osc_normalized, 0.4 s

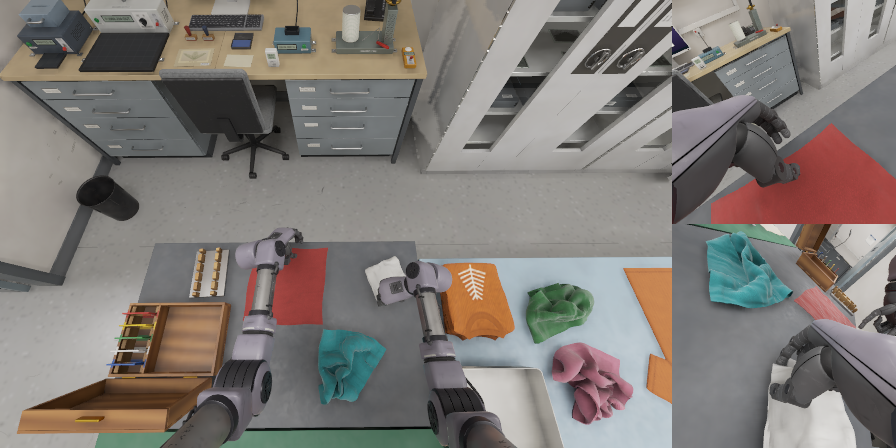R 343 -184 816, 0 0 -100, -15 99 0, 15, tips 15 25 124, 22 67 126, 5 43 74, -11 40 66, -27 37 60. L 528 128 862, -8 -28 -96, -97 25 1, 40, tips 15 -19 124, 23 -74 125, 5 -74 125, -11 -40 67, -27 -38 59. Base. Camera 220 -2 1737, 41 -1 -91, -3 -100 0

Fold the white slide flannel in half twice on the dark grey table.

[0.000, 0.000, 0.000, 0.000, 0.000, 0.000, 0.90, -0.001, 0.023, 0.000, -0.004, -0.047, 0.001, 0.000, 0.000, 0.000, 0.000, 0.000, 0.000, 0.000, 0.000, 0.000, 0.000, 0.000, 0.000, 0.000, 0.000, 0.000, 0.17, 0.000, 0.000, 0.000, 0.000, 0.000, 0.000, 0.000, 0.000, 0.000, 0.000, 0.000, 0.000, 0.000, 0.000, 0.000, 0.000, 0.000, 0.000]
